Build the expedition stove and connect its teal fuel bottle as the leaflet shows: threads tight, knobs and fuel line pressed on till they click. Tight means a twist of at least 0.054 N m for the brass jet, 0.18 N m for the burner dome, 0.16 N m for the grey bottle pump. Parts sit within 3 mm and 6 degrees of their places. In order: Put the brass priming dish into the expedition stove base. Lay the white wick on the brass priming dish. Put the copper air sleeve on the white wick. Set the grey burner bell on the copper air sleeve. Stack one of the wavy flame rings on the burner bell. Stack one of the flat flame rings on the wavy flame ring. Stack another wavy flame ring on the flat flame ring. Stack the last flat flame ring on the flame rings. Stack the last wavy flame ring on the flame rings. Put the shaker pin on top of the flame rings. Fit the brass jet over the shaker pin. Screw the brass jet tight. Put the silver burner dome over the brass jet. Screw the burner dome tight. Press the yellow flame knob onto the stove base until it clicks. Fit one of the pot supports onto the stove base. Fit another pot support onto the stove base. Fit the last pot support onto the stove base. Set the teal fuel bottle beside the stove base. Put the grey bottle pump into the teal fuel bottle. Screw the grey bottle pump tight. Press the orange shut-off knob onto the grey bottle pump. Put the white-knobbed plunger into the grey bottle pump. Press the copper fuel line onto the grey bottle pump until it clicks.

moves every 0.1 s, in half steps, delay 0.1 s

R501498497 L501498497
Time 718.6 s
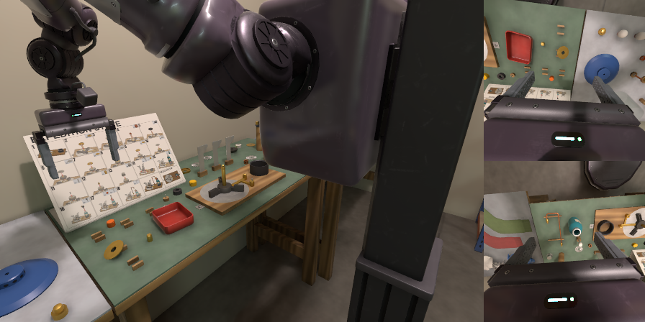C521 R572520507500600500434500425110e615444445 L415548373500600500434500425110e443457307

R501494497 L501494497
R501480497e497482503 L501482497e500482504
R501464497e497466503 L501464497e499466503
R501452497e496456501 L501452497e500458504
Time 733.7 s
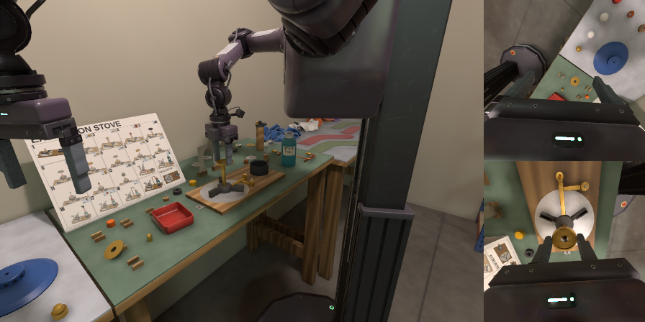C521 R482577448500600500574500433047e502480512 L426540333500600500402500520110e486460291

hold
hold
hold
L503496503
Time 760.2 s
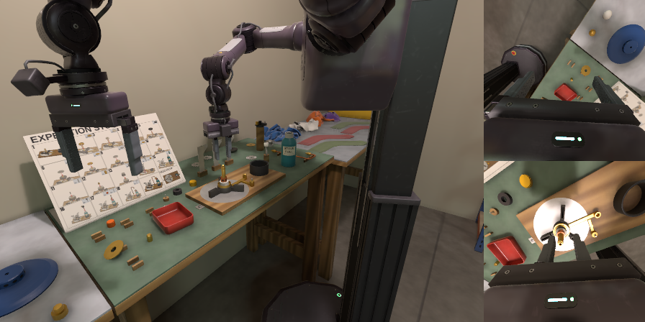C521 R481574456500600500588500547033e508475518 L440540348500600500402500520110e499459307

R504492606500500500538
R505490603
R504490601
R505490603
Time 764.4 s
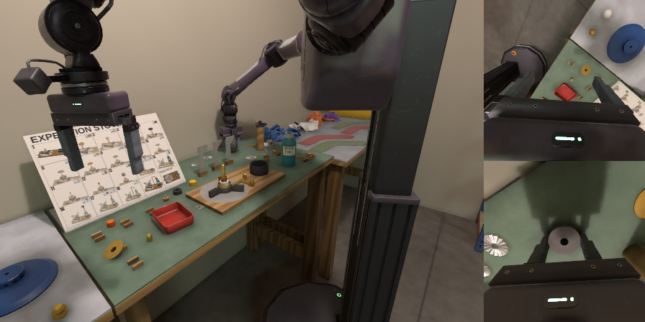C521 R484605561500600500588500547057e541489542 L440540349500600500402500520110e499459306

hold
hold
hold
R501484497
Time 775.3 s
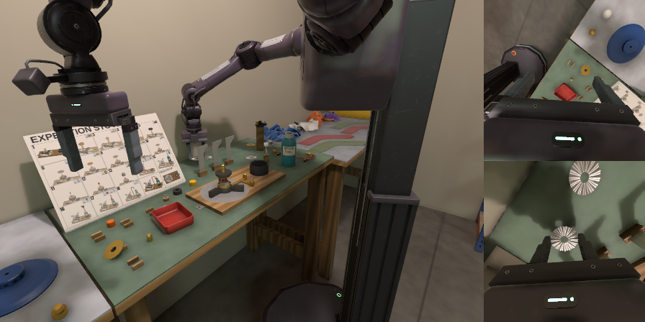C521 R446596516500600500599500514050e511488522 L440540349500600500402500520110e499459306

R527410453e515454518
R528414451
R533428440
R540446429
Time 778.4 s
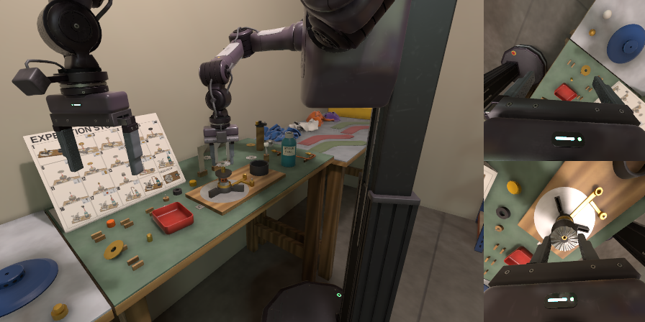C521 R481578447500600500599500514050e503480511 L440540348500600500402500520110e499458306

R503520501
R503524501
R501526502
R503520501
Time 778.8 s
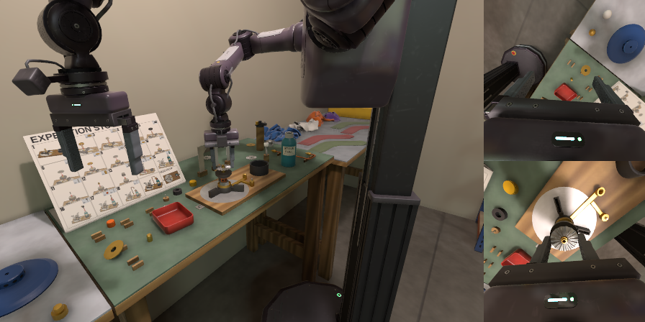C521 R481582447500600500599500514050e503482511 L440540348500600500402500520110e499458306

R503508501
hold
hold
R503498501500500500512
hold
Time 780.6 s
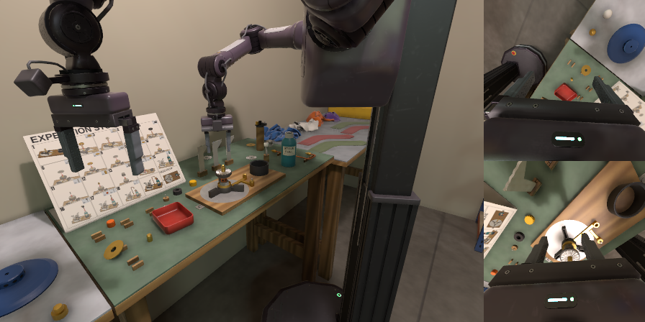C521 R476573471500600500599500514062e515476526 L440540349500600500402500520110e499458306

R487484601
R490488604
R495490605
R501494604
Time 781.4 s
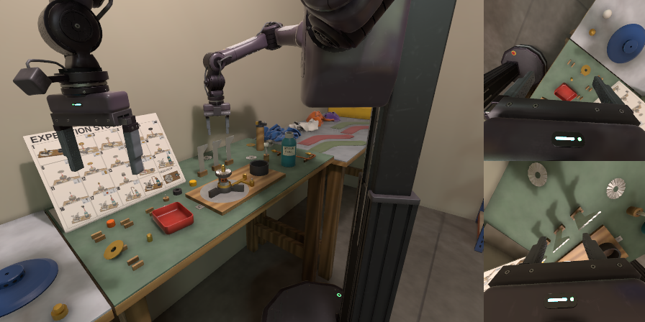C521 R473569517500600500599500514067e537472541 L440540349500600500402500520110e499458306

R527528594
R535536592
R538538588
R541538585
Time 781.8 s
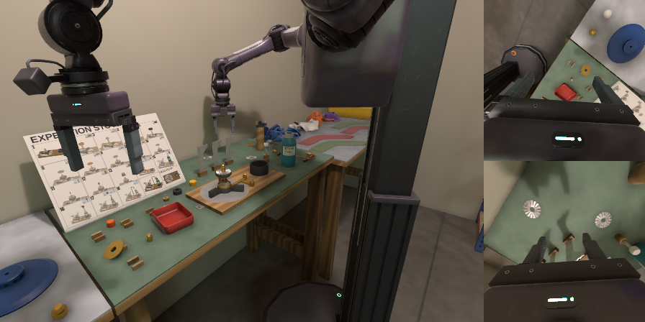C521 R478575538500600499599500514067e545475545 L440540349500600500402500520110e499458306

R543538584
R548538582
R550536582
R550536582
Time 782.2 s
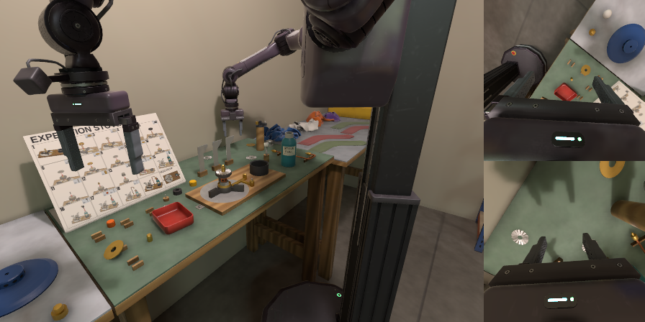C521 R488584558500600499599500514067e552478546 L440540349500600500402500520110e499458306

R554536580
R555536578e504522500
R557534577e504526499
R555532571e495522498
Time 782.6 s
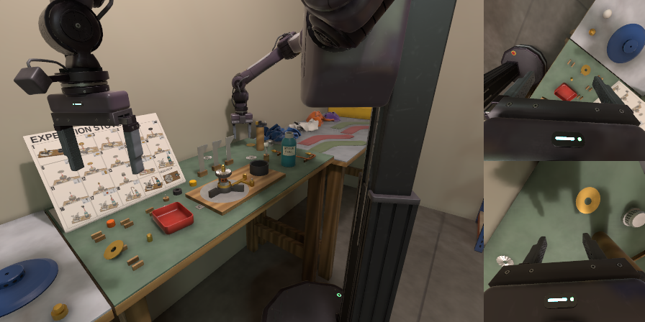C521 R499593576500600499599500514067e555482547 L440540349500600500402500520110e499458306

R549528563
R533526543
R517526517
R504518500
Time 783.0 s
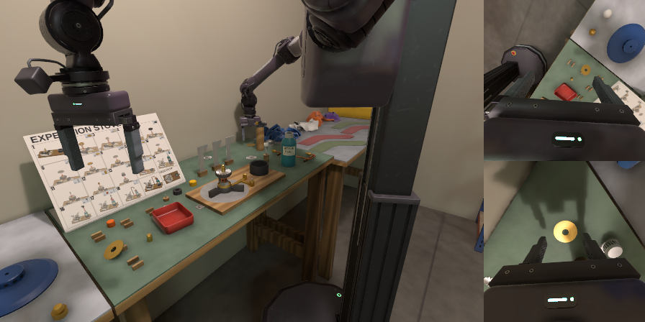C521 R509600590500600499599500514067e554487546 L440540349500600500402500520110e499458306

hold
hold
hold
R501498497
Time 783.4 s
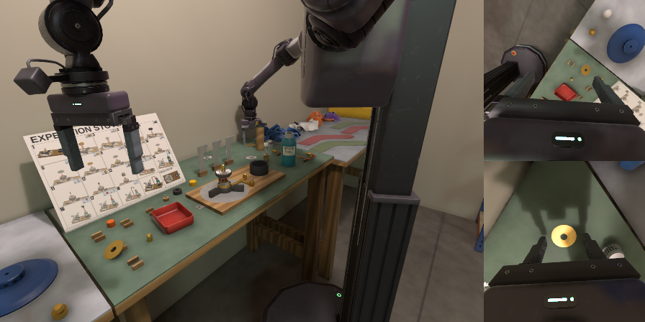C521 R510603590500600500599500514067e553488546 L440540349500600500402500520110e499458306

hold
hold
R500498496
hold
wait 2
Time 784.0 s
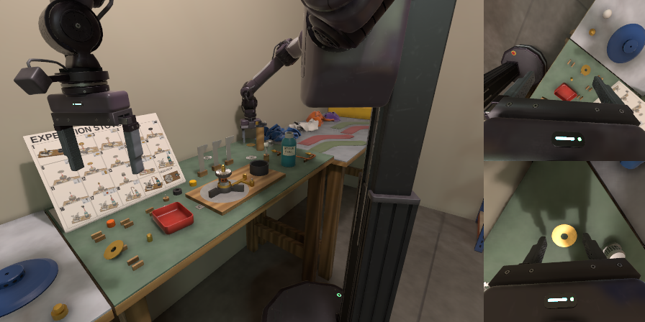C521 R509603590500600500599500514067e553488546 L440540349500600500402500520110e499458307

R502506495
R502514493
R502518495
R501516497
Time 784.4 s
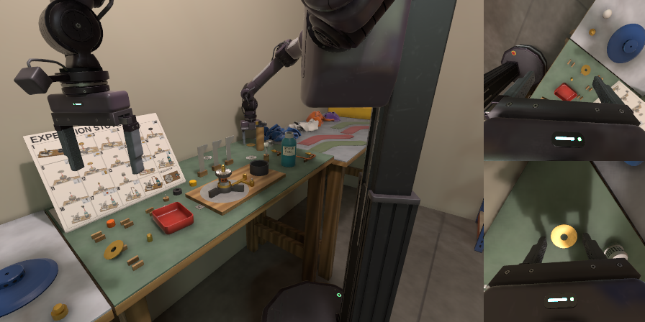C521 R510605589500600500599500514067e552489546 L440540349500600500402500520110e499458306

R501510497
hold
hold
R502498499500500500460
R502498499500500500460
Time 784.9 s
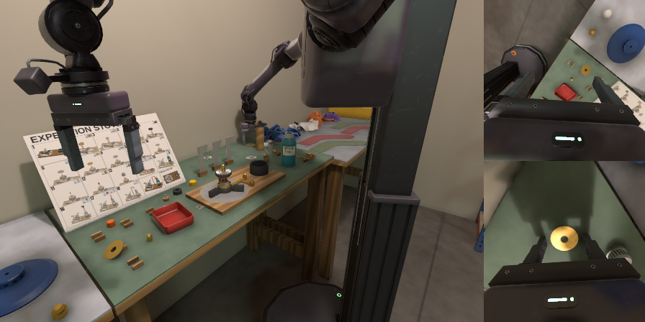C521 R509607589500600500599500514067e551490545 L440540349500600500402500520110e499458306

R503498497500500500460
hold
hold
R501498497500500500460
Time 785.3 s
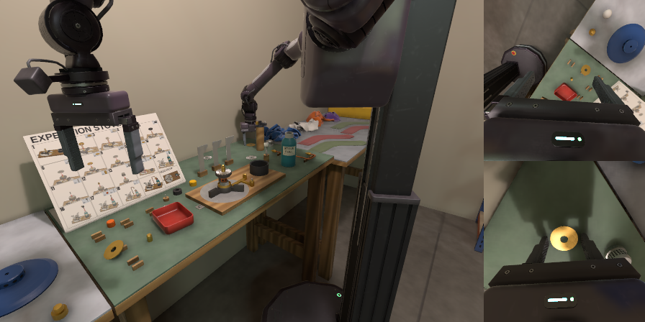C521 R510607589500600500599500514053e551490545 L440540349500600500402500520110e499458306

R500498500500500500490
R499498498500500500490
R501498497500500500490
hold
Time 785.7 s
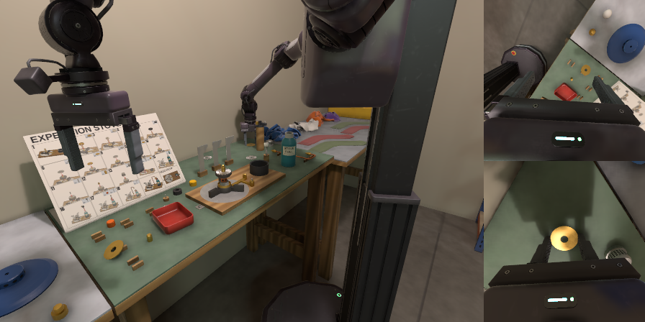C521 R509607589500600500599500514049e551491545 L440540349500600500402500520110e499458307

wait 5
R504498499
hold
hold
R504484499
R502468493
R489446470
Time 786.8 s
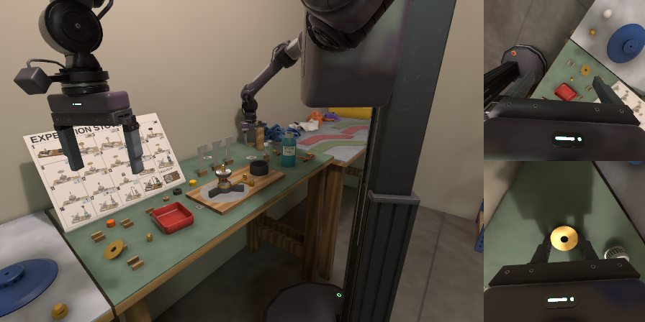C521 R510605589500600500599500514049e551490545 L440540349500600500402500520110e499458306

R478428442
R472422425
R467428418500500500500
R465440413
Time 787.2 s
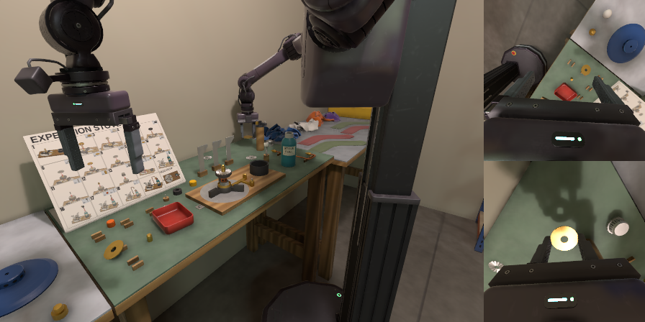C521 R504590577500600500599500514049e561483548 L440540349500600500402500520110e499458306

R465452406
R466458404
R468458403
R469456401e476486498 Le495502504
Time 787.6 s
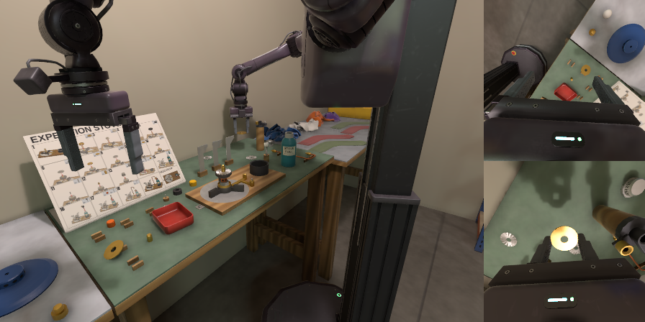C521 R496580556500600500599500514049e564480548 L440540349500600500402500520110e499458307

R469456401e467484498
R471460400e463490497
R474466398e457490495
R478480397e447490490
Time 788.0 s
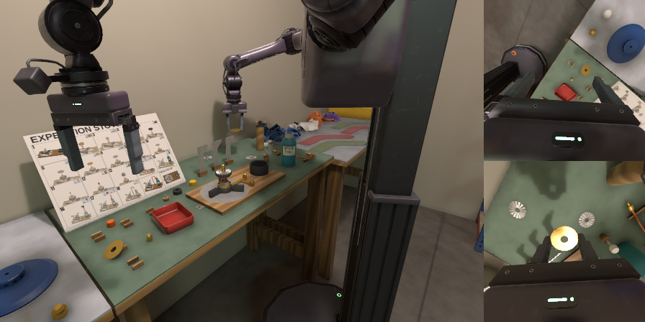C521 R489571534500600500599500514049e559478547 L440540349500600500402500520110e499459306

R479492393
R482500391
R484504391
R489506391
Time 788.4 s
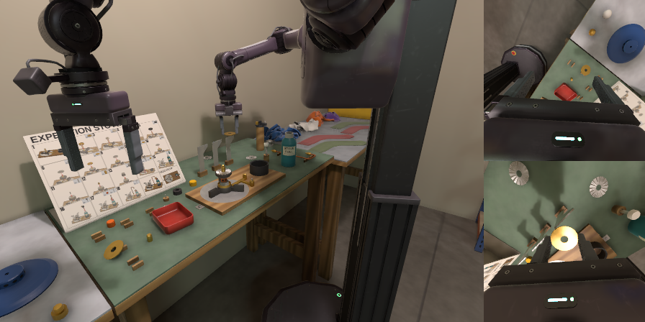C521 R484569510500600500599500514049e547476545 L440540349500600500402500520110e499459306

R492506390e423502465
R495508391e421498460
R495508391
R497508390
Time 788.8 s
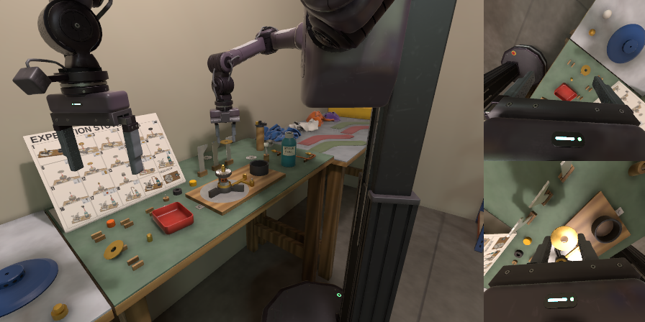C521 R482571486500600500599500514049e530477538 L440540349500600500402500520110e499459306

R499508391e421496434
R501508390e424492430
R503508394e431504426 Le494498507
R504508402
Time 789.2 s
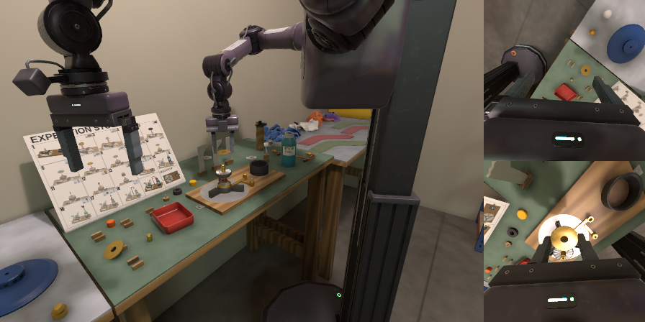C521 R481574461500600500599500514049e513477524 L440540348500600500402500520110e499459306

R504508419
R503516456
R502520489
R503514503
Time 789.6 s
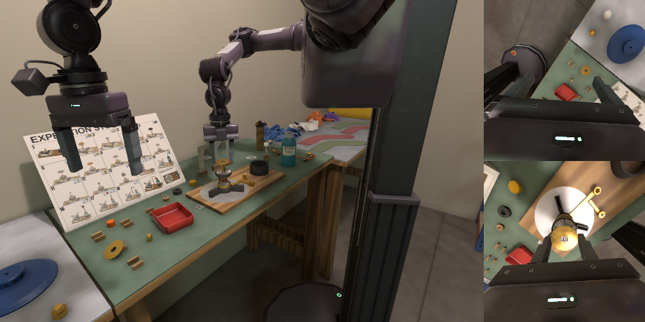C521 R481577446500600500599500514049e503480511 L440540348500600500402500520110e499458306

hold
hold
hold
hold
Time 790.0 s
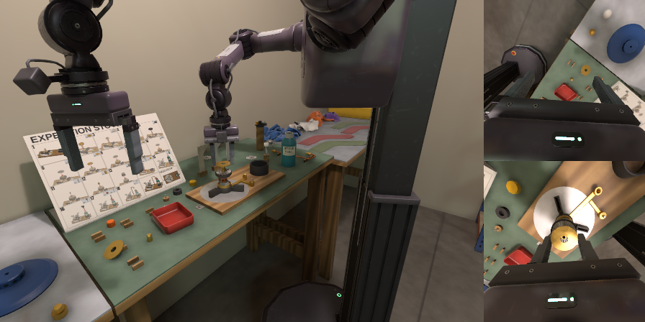C521 R481578447500600500599500514049e503481511 L440540349500600500402500520110e499458306

hold
R501500504
R500500506
hold
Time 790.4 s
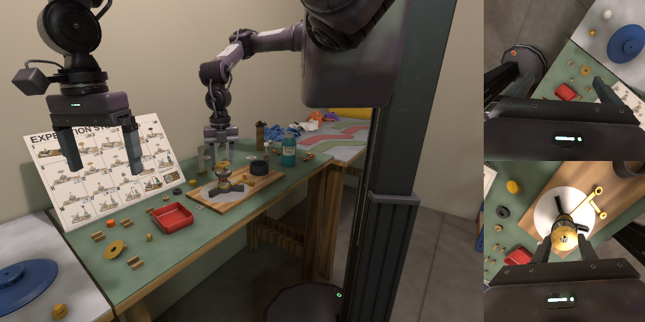C521 R481578447500600500599500514049e503481511 L440540348500600500402500520110e499458306

hold
hold
R503502501
R503506501
R503514501
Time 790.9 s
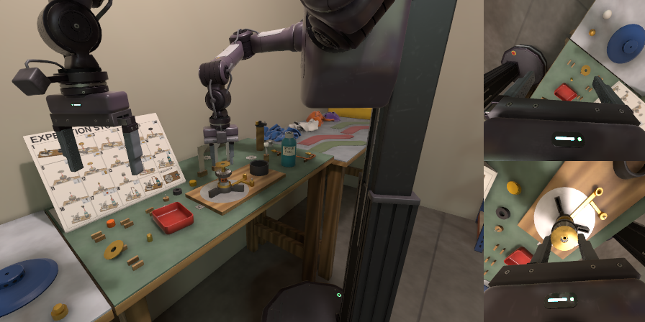C521 R481579447500600500599500514049e503481511 L440540348500600500402500520110e499458306

R503520501
R503522501
R503520501
R503512501
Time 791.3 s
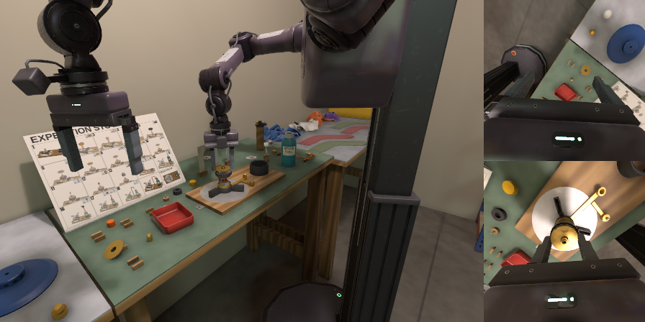C521 R481583447500600500599500514049e503483511 L440540348500600500402500520110e499458306

hold
hold
hold
R503498501500500500513
hold
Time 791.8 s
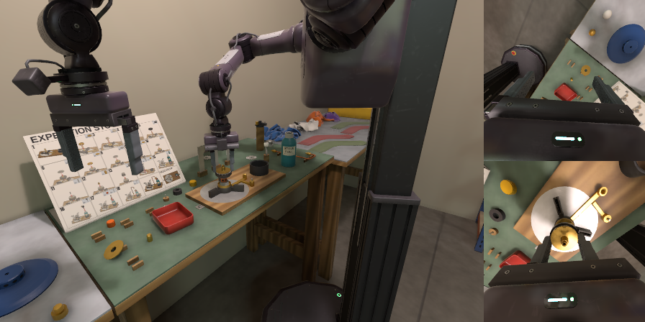C521 R481584447500600500599500514049e503484510 L440540348500600500402500520110e499458306

hold
hold
hold
hold
R503484501
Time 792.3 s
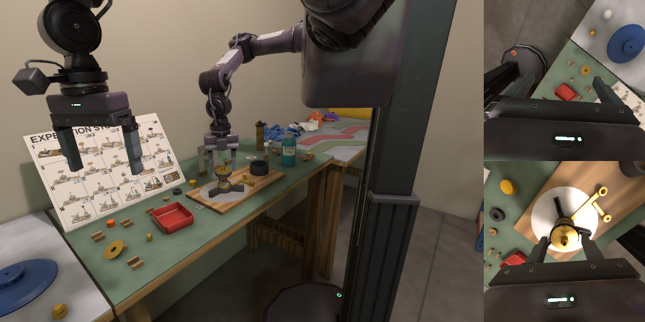C521 R481584447500600500599500514062e503484510 L440540348500600500402500520110e499458306

R503454501
R497446525500504500500e510464522
R485464563500510500500
R476478590500514500505
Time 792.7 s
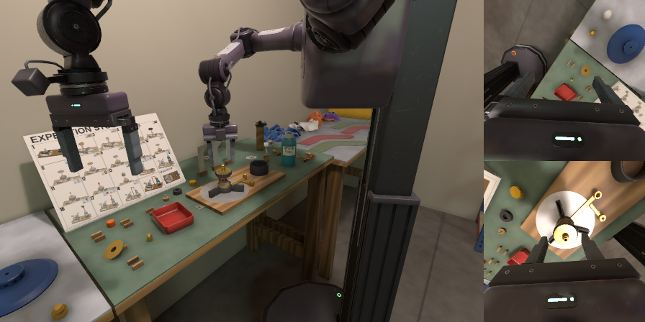C521 R480576451500600500599500512062e504480513 L440540348500600500402500520110e499459306

R472484601500514500500
R472484601500514500500
R473482598500516500500
R475482597500516500500e539486535
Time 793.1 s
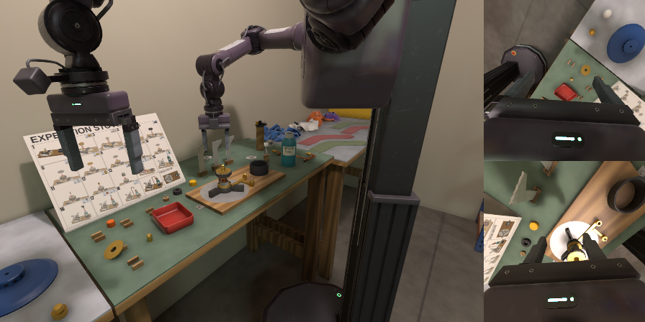C521 R473572473500600500600500500067e514476526 L440540349500600500402500520110e499459306

R473484598500516500500e534482528
R473488598500516500500e531492525
R473492598500514500500e524502519
R474498600500514500500e518502513
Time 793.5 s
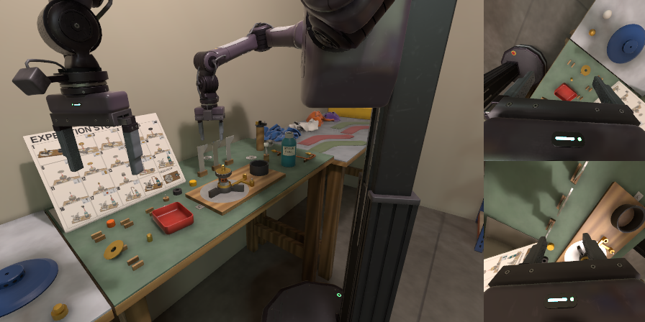C521 R467569495500600499599500488067e523474533 L440540348500600500402500520110e499458306

R472502601503516501500e512500508
R473516593503516501500e500504500
R477542581500514500500
R479560574500512500500
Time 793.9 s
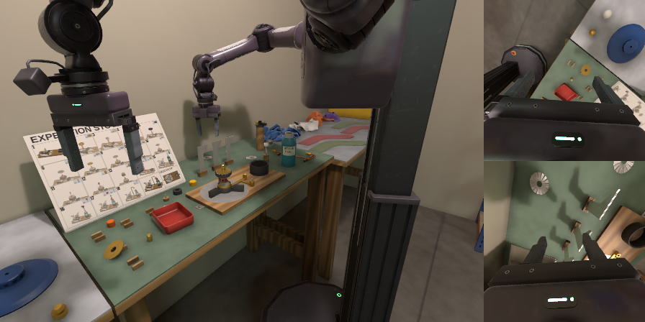C521 R460572516500600500597500476067e527474536 L440540349500600500402500520110e499459306

R480570572501510502500
R481572569501510502500
R482572567501512502500
R484568564503510501500
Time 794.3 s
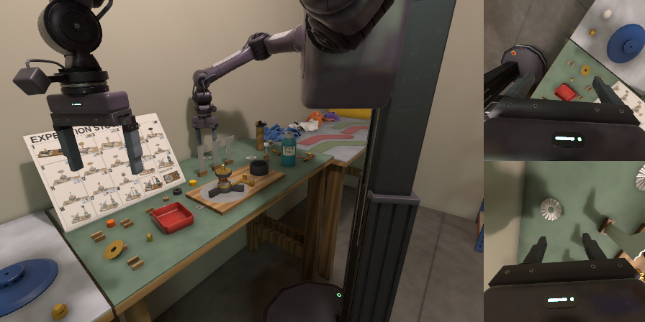C521 R456588532500600499595499468067e523482533 L440540349500600500402500520110e499459306

R485560557503508501500
R488546537501506502500
R497534514
R503520501
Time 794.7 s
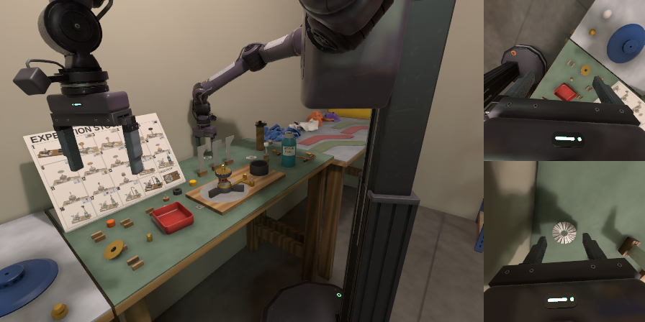C521 R452600543500600500593500463067e516492526 L440540349500600500402500520110e499459306

hold
R504500499
hold
hold
hold
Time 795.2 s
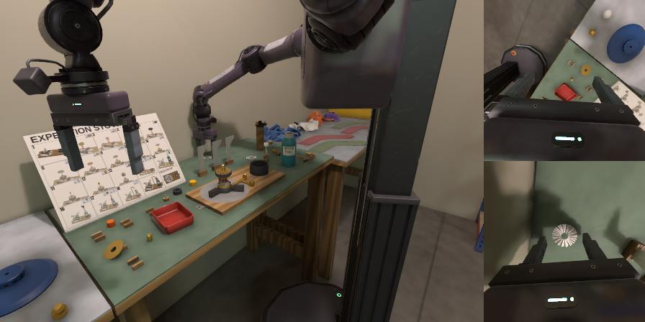C521 R452602543500600500593500463067e515494525 L440540349500600500402500520110e499459306

hold
R506498498
hold
hold
hold
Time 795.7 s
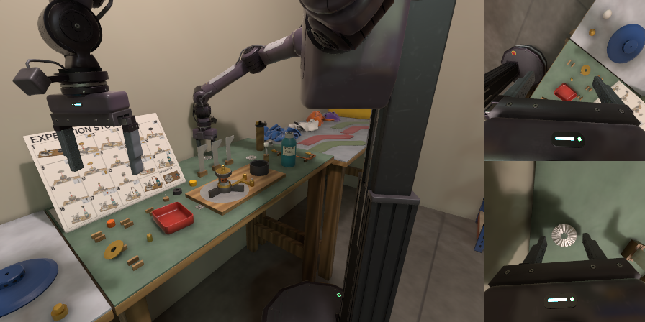C521 R452602543500600500593500463067e515494525 L440540349500600500402500520110e499459306

R503508497
R502518495
R503520497
R502518499
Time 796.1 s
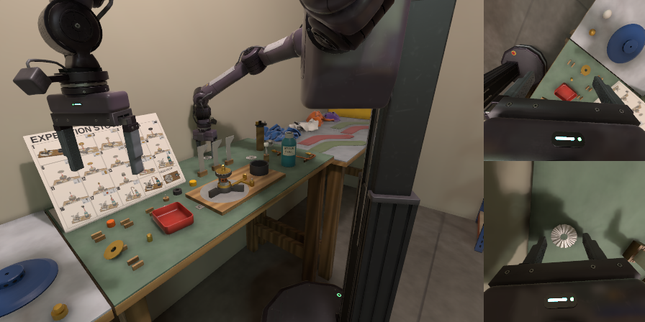C521 R452605542500600500593500463067e515495524 L440540349500600500402500520110e499459306

R504510499
hold
hold
R504500499500500500460
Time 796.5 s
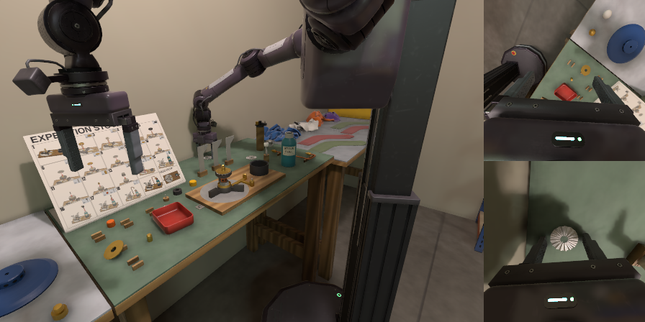C521 R452607542500600500593500463067e514497522 L440540349500600500402500520110e499459306

R504500499500500500460
R504500499500500500460
hold
R502502499500500500460
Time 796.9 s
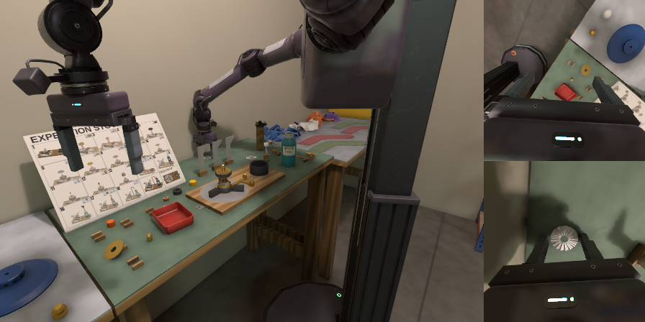C521 R452607542500600500593500463053e514497522 L440540349500600500402500520110e499459306

R504502499500500500490
R504502499500500500490
R504502499500500500490
hold
hold
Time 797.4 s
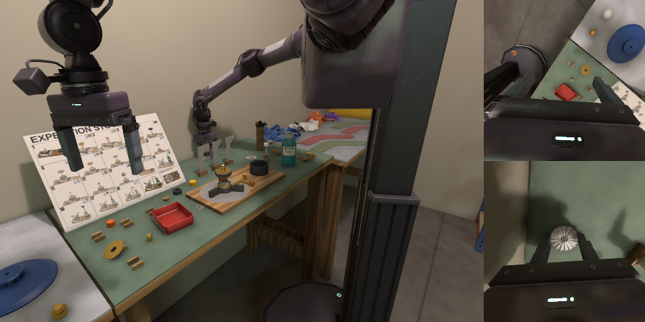C521 R452607542500600500593500463050e513497522 L440540348500600500402500520110e499459306

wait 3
R502488499
R505472496
R511448472
R523428447e530444540
R525418435e530442534
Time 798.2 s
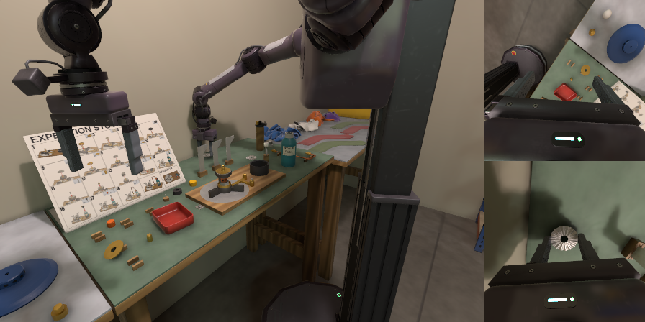C521 R453601540500600500593500463050e516493526 L439540349500600500402500520110e499459306

R524420433
R523420431
R521420432
R522424429
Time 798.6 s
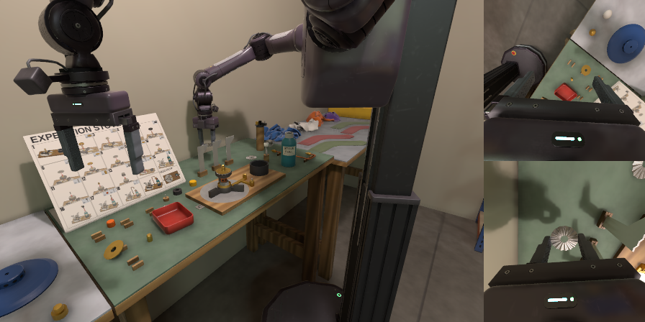C521 R458583525500600501593501463050e524481534 L440540349500600500402500520110e499458306

R525432424
R529456414e494474496
R532480404e482476487
R533496400e473486480
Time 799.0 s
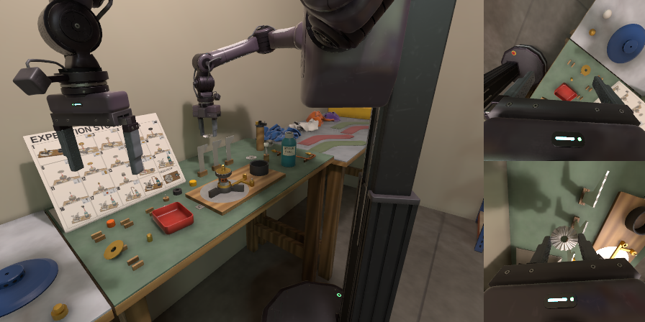C521 R463569508500600501593500463050e527475536 L440540349500600500402500520110e499458306

R534504397
R532506398
R533508400498500501500
R535512401
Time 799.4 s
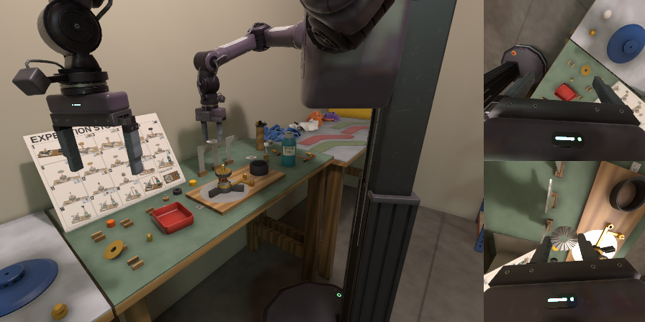C521 R469570485500600501593500463050e520474531 L440540348500600500402500520110e499459306

R533512402
R533512402e450508448
R532510403
R531510411e456508442 Le494496507
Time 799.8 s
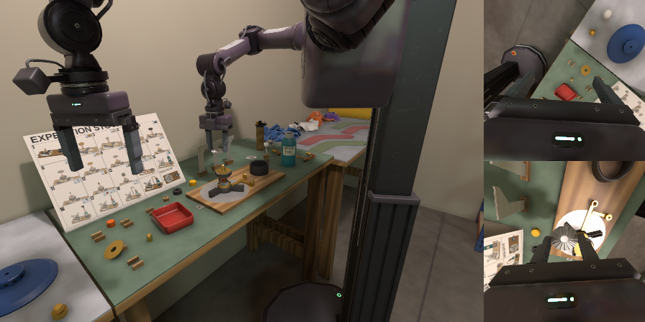C521 R477572463500600500593500463050e511477522 L440540349500600500402500520110e499458306

R526512428e462496444 Le496500506
R515518460e476498460
R507520491e491510486
R503512503e499508496 Le493498505
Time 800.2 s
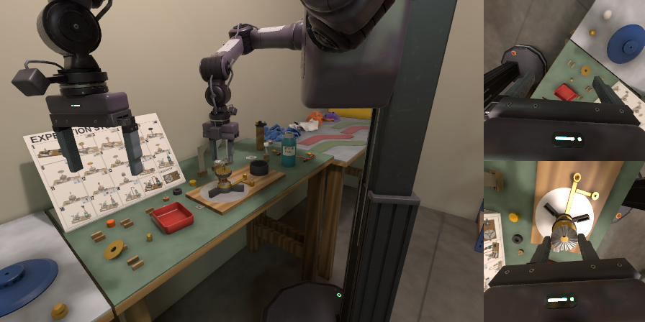C521 R481576447500600501593500463050e503477511 L440540348500600500402500520110e499459307

R501504504
hold
hold
hold
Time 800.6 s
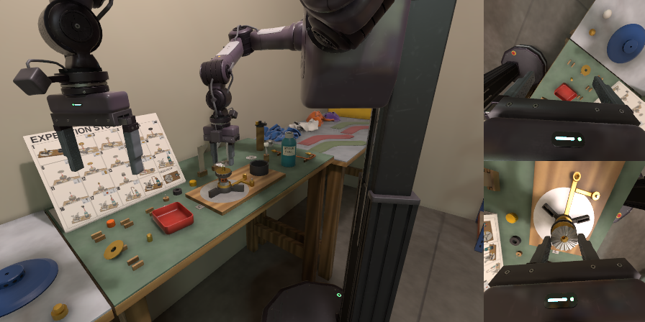C521 R481578447500600500593500463050e503478511 L440540349500600500402500520110e499458307

hold
R501500504
hold
hold
